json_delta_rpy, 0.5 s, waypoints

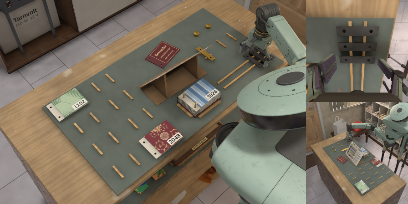R 465 -542 39, 0 0 -100, -99 10 0, 108. Base. Camera 31 569 1198, 41 -44 -80, -74 -68 -1

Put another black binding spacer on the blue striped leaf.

{"arm": {"position": {"x": -0.1, "y": 0.9, "z": -10.8}, "grip": 0.75}, "base": {"forward": 0.1, "left": 0.0, "turn_left": 0.0}}
